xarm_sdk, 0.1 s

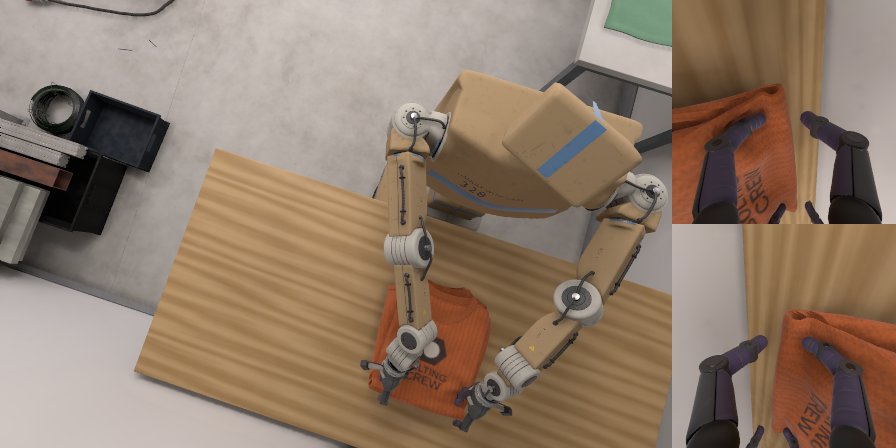R 699 -110 100, 63 5 -78, -77 -7 -63, 40, tips 0 -28 146, 0 29 147. L 698 117 99, 63 -5 -78, 77 -7 63, 40, tips 0 28 146, 0 -29 147. Base. Camera 396 -351 1216, -10 -3 -99, -31 95 0
right.set_servo_cartesian([699.3, -110.4, 99.7, -140.9, -0.1, -85.2])
right.set_gripper_position(272)
right.move_thumb(0.0, -27.5, 145.9)
right.move_index(0.0, 29.4, 147.4)
left.set_servo_cartesian([698.0, 116.9, 99.2, 140.9, -0.3, 85.2])
left.set_gripper_position(270)
left.move_thumb(0.0, 27.6, 145.9)
left.move_index(0.0, -29.1, 147.2)
base.move(0.0, 0.0, 0.0)

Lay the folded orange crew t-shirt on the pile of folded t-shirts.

right.set_servo_cartesian([695.7, -110.7, 115.9, -140.9, -0.1, -85.1])
right.set_gripper_position(400)
right.move_thumb(0.0, -34.9, 145.8)
right.move_index(0.0, 40.8, 147.3)
left.set_servo_cartesian([695.3, 116.9, 116.5, 140.8, 0.2, 85.2])
left.set_gripper_position(404)
left.move_thumb(0.0, 35.2, 145.9)
left.move_index(0.0, -42.1, 146.2)
base.move(0.0, 0.1, 0.0)
